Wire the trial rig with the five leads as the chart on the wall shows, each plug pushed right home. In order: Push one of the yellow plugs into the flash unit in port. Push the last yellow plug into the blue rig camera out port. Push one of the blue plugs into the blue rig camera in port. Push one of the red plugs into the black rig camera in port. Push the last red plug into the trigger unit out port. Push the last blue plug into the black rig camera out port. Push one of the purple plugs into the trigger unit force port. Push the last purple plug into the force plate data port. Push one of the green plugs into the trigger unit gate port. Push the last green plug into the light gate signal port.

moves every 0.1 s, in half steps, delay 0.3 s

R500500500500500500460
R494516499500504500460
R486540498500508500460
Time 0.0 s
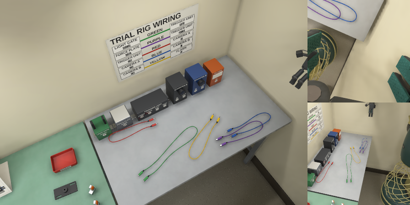C556 R659728426500600500582500557112e676609324

R470564498500514500461
R458578498500520500500
R443578496500524500500
R429568495500526500500
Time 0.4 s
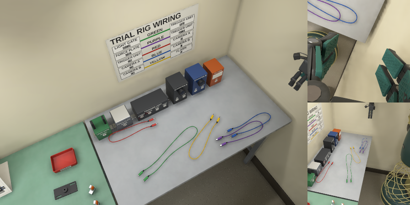C556 R657734426500600500584500554066e674610326

R418556494500528500500
R412546496500528500500
R409542496500528500500
R408540494501528502500
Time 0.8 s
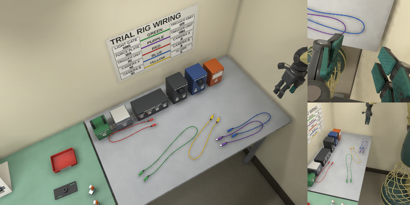C556 R641752425500600499594500534060e655616335

R407538495501528502500
R408538497500528500500
R407538495498528501500e418538499
R407538495500528503500
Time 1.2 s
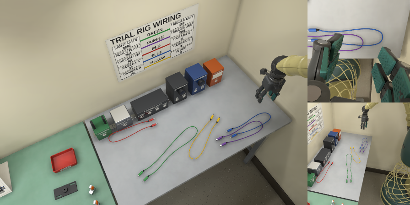C556 R623760424500600499599500516060e641621337

R407538495501528502500
R409538496501528502500e452534510
R408540497501528502500e476528524
R408540497498528501500e485528532
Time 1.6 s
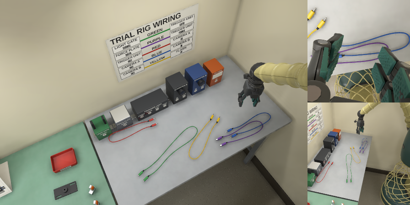C556 R600770423500600499600500491060e618632336

R409540496498528501500e481532531
R409542496501528502500e476534527
R417546495501528502500e473538527
R432550498501526502500e474538528
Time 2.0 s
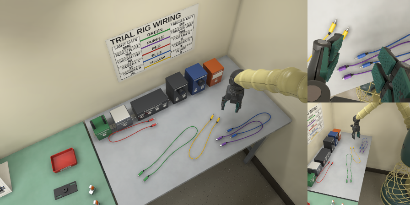C556 R580780422500600498595499469060e612640342

R456548499501518502500
R479538499500510503500e491524520
R494524499500506503500e503512520
Re507502512
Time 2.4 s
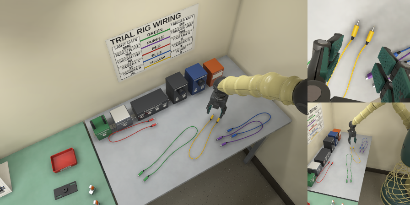C556 R564791422500600498588499452060e605648347

hold
hold
hold
hold
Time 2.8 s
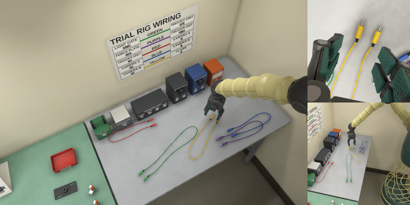C556 R564794422499600498586500450060e606650350

R497524500500502500463
R493548501502506499460
R491564502502508499500
R492562503500506500500
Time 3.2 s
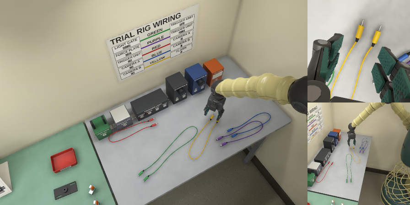C556 R564795422499600498586500449054e605651351

R498550501
R500534500500502500500
R499522498
R500514500
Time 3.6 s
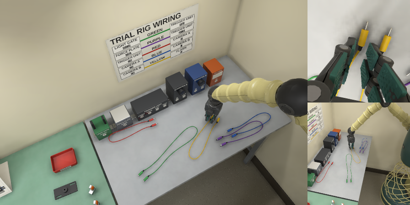C556 R562809422499600498584500446020e600660355

hold
hold
R500502500
R500500500500500500490
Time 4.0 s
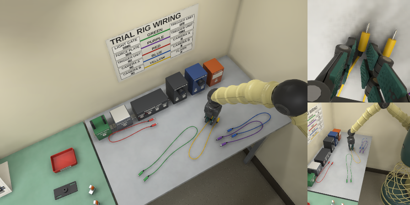C556 R562811422499600499584500445020e599661356

R501500502500500500490
R501500502500500500481
R500500500
hold
hold
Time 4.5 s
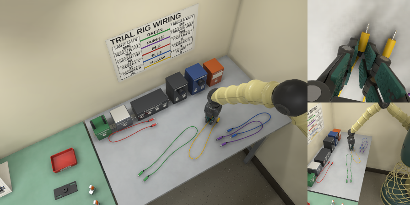C556 R562812422499600499584500445011e599661356

R500494500
R502470503500498500500
R507442509500492500500
R520430525500480500500
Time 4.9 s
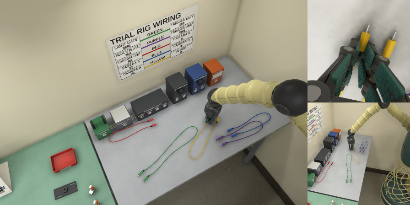C556 R562811423499600499584500445011e599661356

R531436542500468500500
R538460554498464501500
R542482559499462498500
R543494560499462498500
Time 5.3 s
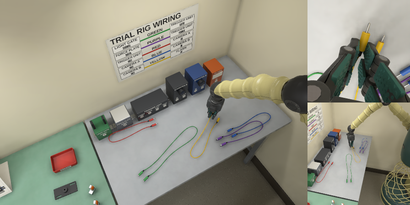C556 R566798428499600499591500458011e607653356

R542498559500464500500
R543500560503464500500
R544500562502462499500
R543498560500462500500
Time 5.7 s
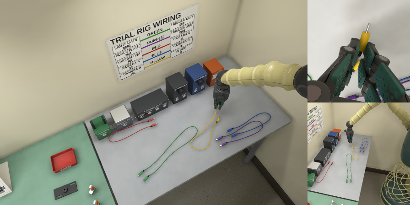C556 R574795440500600498598500482011e616653365

R543500560500464500500
R541502562500464500500
R534504562500464500500
R520514563503466500500
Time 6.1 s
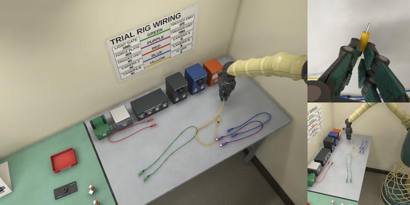C556 R585795455500600498599500515011e630657379

R503524562503468500500
R492526550500476500500
R488522533500486500500
R491510515503494500500
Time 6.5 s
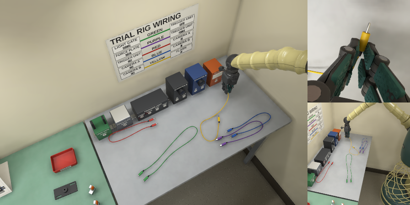C556 R590798469501600498591500540011e637666389

R497500502503498500500
hold
hold
R491504507
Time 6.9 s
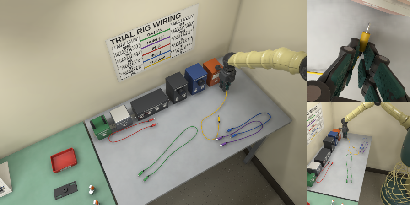C556 R589801474501600499589500547011e637671392

R481504515
R484504515
R490504510
R495504507
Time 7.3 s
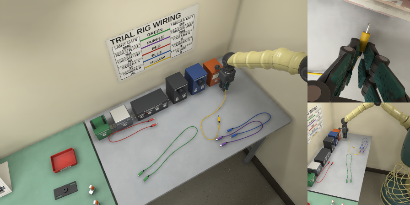C556 R587802475501600499589500546011e636673393

R497502505
R497502505
R495502504
R497500505
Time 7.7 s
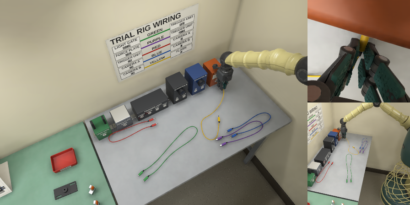C556 R585803477501600499589500546011e635675394

R495498507
hold
R498500501500500500500
hold
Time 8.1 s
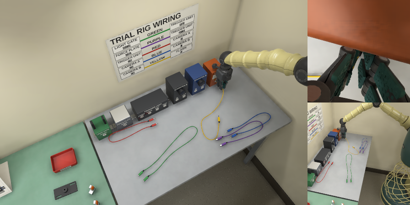C556 R585803478501600499589500546011e634676394

hold
R495500507
R493500513
R490500516
R491500517
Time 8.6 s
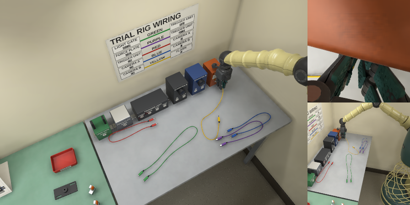C556 R584803479501600499589500546011e634678395

R493500513
hold
hold
R498500504
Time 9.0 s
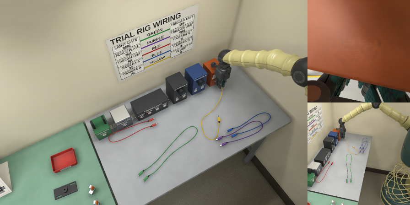C556 R583803481502600497589500546011e633680396

R500500497
R502500496
hold
hold
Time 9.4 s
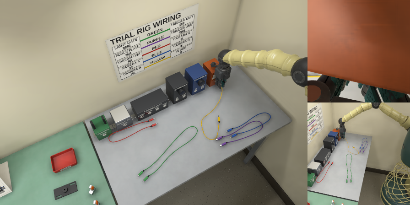C556 R583803481501600498589500546011e634679395

R500498497500500500514
R500498497500500500509
hold
hold
R503490490500502500512
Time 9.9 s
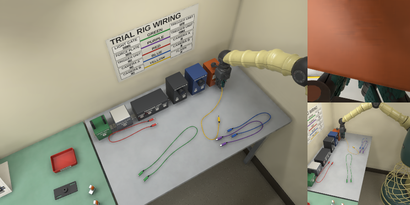C556 R583803481501600499589500546014e634678395

R507472474
R506462449500506500500
R501466425501514502500
R493480408503518500500
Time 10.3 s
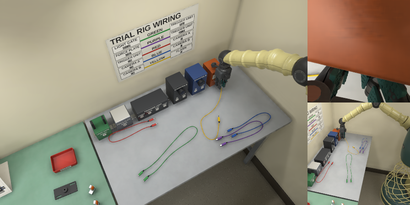C556 R584802480501600499589500546022e634677395

R488490405502520499500
R484496403502522499500
R482498404501524502500
R484498403501524502500
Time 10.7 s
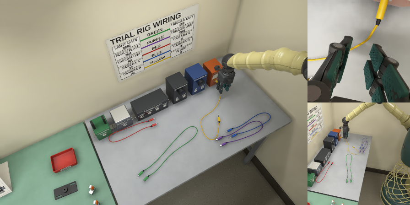C556 R584796462500600501593500536032e632660382

R484498403502522499500
R483500401502522499500
R482500404500522500500
R486506412501522502500
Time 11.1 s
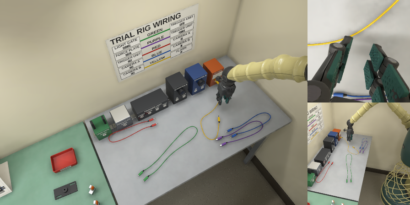C556 R580795441500600503598500518032e624650367

R487520426501522502500
R490530449500518500500
R494534477500510500500
R499526493500504500500
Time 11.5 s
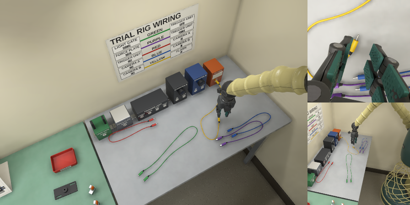C556 R577797420500600505600500501032e616645354

hold
R500502500
R500500500
hold
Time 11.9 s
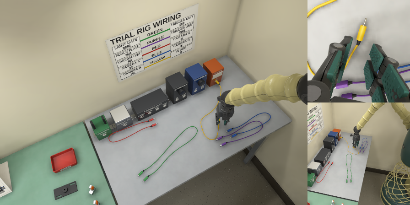C556 R576803415500600505600500494032e612647353

R498510501500504500487
R493528501500508500500
R491536502500508500500
R494532502
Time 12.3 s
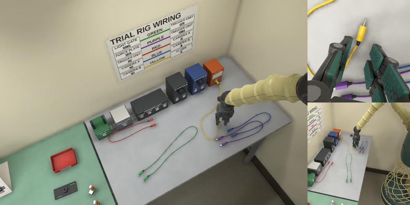C556 R576803416500600505600500494032e611648354

R498524501500502500500
R500516500
R500508500
R500506500
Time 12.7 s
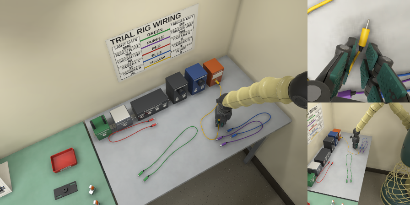C556 R574810416501600505599500489019e608653356

hold
hold
R500502500
R502500499502500499491
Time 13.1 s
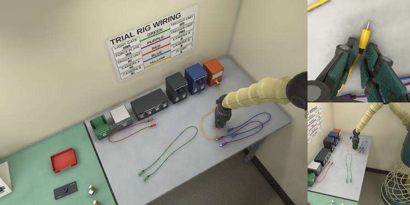C556 R574811416501600505599500489019e608653357

R502500499502500499491
R500500500500500500487
hold
R500496500
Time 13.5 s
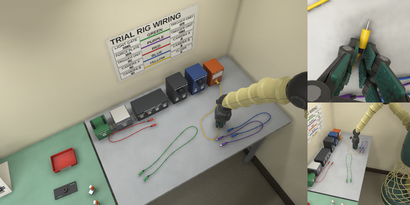C556 R574811416501600505599500489012e607653356

R500474503
R499450508501496502500e523470490
R497436528501486502500e534468498
R495436548502478499500e539478510
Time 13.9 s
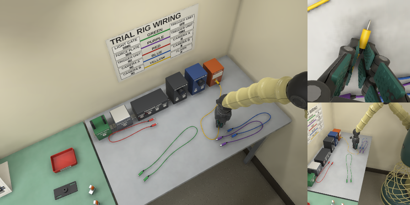C556 R574809416501600505599500489011e608652356

R492458567502472499500e535496531
R490482580501468502500
R488496584501468502500
R489500583503468500500
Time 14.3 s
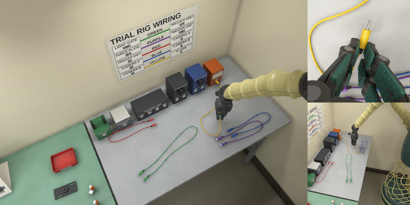C556 R573797426500600506600500504011e616647358

R488502584503466500500
R484508582504468502500
R480518575504474502500
R477526562503480500500
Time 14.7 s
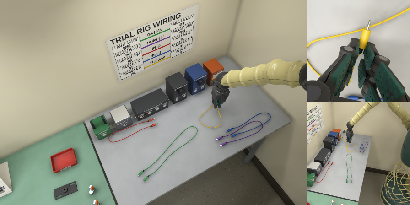C556 R571796445498600506596500530011e622655372

R480524542503486500500
R484518525503490500500
R493508511
hold
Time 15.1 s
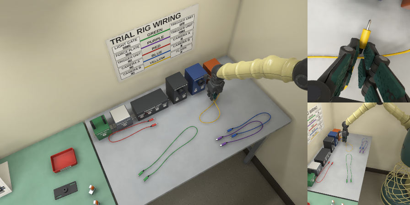C556 R567801459497600507589500545011e624666382

hold
R499500498
hold
hold
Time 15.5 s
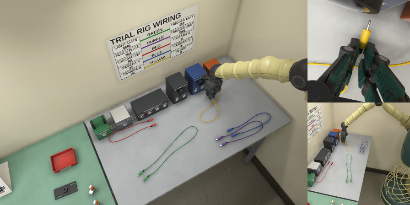C556 R566802460496600508589500546011e623667383

R492500506
R486500514497500500500
R487504516
R492506512500502500500
R495502507
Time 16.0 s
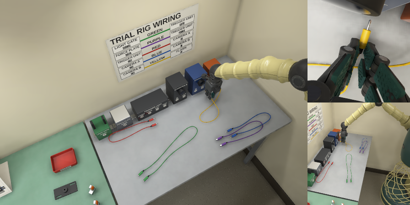C556 R564802461496600507589500546011e622669384

R495500504501500502500
R495502504
R497504505
R497500505
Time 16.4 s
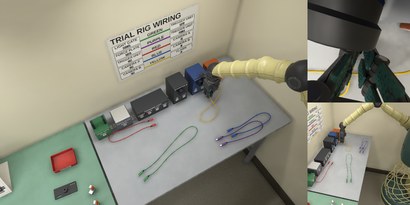C556 R563803464497600507589500546011e622672385

R498498507
R498500507
hold
R498500501
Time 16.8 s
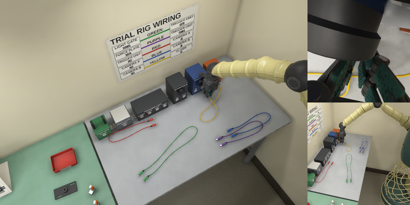C556 R562803465496600507589500546011e622673385

hold
hold
R496500508
R491500515
R491500517
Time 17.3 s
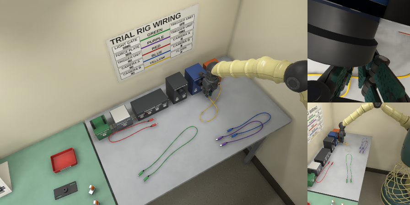C556 R562803465496600507589500546011e622673385

R489500519500500500500
R489500519
hold
hold
